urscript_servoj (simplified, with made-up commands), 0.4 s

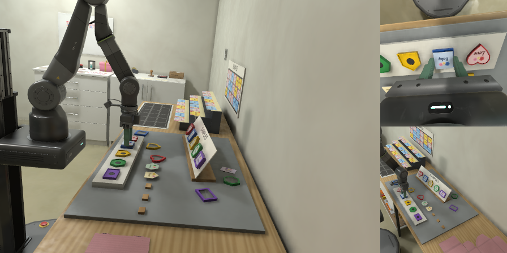R joints -9 31 118 0 30 10, 387 -13 59, 1 0 -100, 1 100 0, 44. Torso joints 442. Base. Camera 597 -1148 487, 3 96 -29, 99 0 10
servoj([-0.1620, 0.5368, 2.0676, -0.0015, 0.5302, 0.1713])
rq_move(153)
set_torso([0.442])
set_base([0.000, 0.000, 0.0000])

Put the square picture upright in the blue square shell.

servoj([-0.1625, 0.5562, 2.0716, -0.0015, 0.5076, 0.1721])
rq_move(118)
